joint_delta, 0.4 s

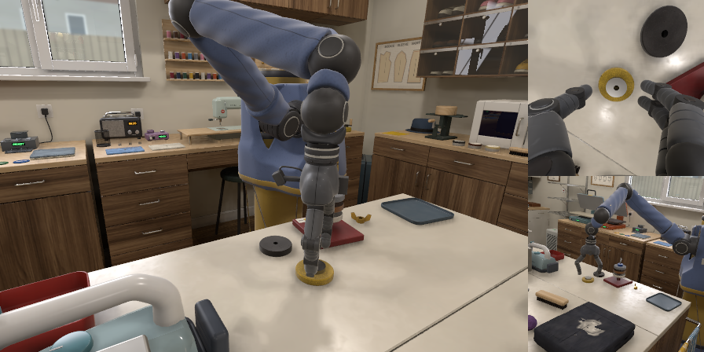R joints -14 127 -1 100 -65 32 -8, 615 -711 935, 0 0 -100, -50 87 0, 80, tips 0 -52 176, 15 51 178, -15 51 179. Torso joints 495. Base. Camera 920 -1145 1242, -69 67 -29, 69 72 1

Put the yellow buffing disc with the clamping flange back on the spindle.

R483486501507515478510501t500500500i500500500m500501500 B500500500
